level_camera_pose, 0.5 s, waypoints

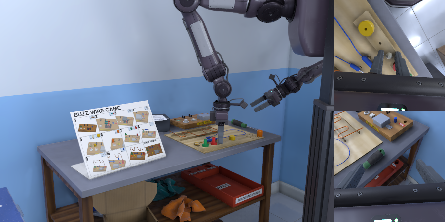R 439 371 1649, -84 54 7, 9 0 100, 110. L 216 426 1299, 0 100 -1, -11 -1 -99, 23. Base. Camera 459, 0 23 97, 100 0 0
R610593662416554507509500600110 L554606575500600499489499401023 B500500500

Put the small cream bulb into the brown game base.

L554606575500600499489499401010
